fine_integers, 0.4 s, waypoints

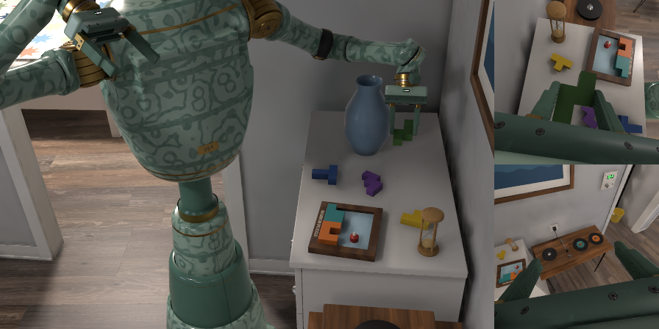R 378 -221 665, 77 34 -54, 52 -82 24, 110. L 315 511 222, 44 -40 -81, -69 -73 -1, 50. Base. Camera 1376 -500 1118, -74 36 -57, 49 87 -7
37811,-22091,66508,-25403,-9244,-14833,11000,31488,51105,22242,25961,-10340,8529,5041,0,0,0

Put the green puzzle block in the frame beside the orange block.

37839,-22105,66492,-25395,-9243,-14836,11000,35891,42094,20502,22106,-15222,7419,4060,-6,7,1
